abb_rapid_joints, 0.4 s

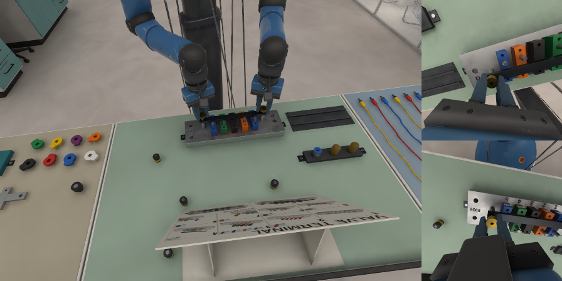R joints -17 -23 120 0 -97 -168, 286 -152 106, 0 0 -100, -9 100 0, 24. L joints -30 -8 107 0 -99 168, 343 65 98, 0 0 -100, -66 -75 0, 24. Torso joints 830. Base. Camera 807 -270 659, -58 16 -80, 35 93 -7
T_ROB_R: MoveAbsJ [-17.4,-22.5,120.0,-0.2,-97.4,-167.7], vmax, fine, tool0;
T_ROB_R: g_MoveTo 23.7;
T_ROB_L: MoveAbsJ [-30.0,-8.5,107.2,-0.1,-98.6,168.4], vmax, fine, tool0;
T_ROB_L: g_MoveTo 23.5;
Set_torso [829.6];
Set_base [0.0,0.0,0.0];

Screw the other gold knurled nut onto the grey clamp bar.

T_ROB_R: MoveAbsJ [-17.6,-22.7,118.4,-0.2,-95.6,-167.5], vmax, fine, tool0;
T_ROB_R: g_MoveTo 12.6;
T_ROB_L: MoveAbsJ [-30.0,-8.4,106.9,-0.1,-98.3,168.4], vmax, fine, tool0;
T_ROB_L: g_MoveTo 12.4;
Set_base [0.1,-0.1,0.0];
